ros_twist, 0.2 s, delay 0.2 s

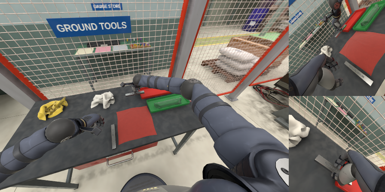R 721 -95 927, 0 0 -100, 100 3 0, 16, tips 15 29 124, 20 60 126, 4 60 125, -13 60 121, -28 56 110. L 425 151 988, -1 0 -100, -94 34 1, 30, tips 15 -24 124, 21 -69 125, 4 -70 126, -13 -70 122, -27 -72 109. Base. Head -15 45. Camera 130 -21 1478, 68 -18 -71, -26 -97 0

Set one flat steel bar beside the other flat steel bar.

right_twist: {linear: {x: 0.010, y: 0.083, z: 0.001}, angular: {x: 0.00, y: 0.01, z: 0.12}}
right_gripper: {position: 0.001}
right_thumb: {thumb_x: 0.000, thumb_y: 0.000, thumb_z: 0.000}
right_index: {index_x: 0.000, index_y: 0.000, index_z: 0.000}
right_middle: {middle_x: 0.000, middle_y: 0.000, middle_z: 0.000}
right_ring: {ring_x: 0.000, ring_y: 0.000, ring_z: 0.000}
right_little: {little_x: 0.000, little_y: 0.000, little_z: 0.000}
left_twist: {linear: {x: -0.001, y: 0.005, z: -0.002}, angular: {x: 0.00, y: 0.00, z: 0.00}}
left_gripper: {position: 0.030}
left_thumb: {thumb_x: 0.000, thumb_y: 0.000, thumb_z: 0.000}
left_index: {index_x: 0.000, index_y: 0.000, index_z: 0.000}
left_middle: {middle_x: 0.000, middle_y: 0.000, middle_z: 0.000}
left_ring: {ring_x: 0.000, ring_y: 0.000, ring_z: 0.000}
left_little: {little_x: 0.000, little_y: 0.000, little_z: 0.000}
cmd_vel: {linear: {x: 0.000, y: 0.000}, angular: {z: -0.10}}
head: {pan: 0.00, tilt: 0.00}
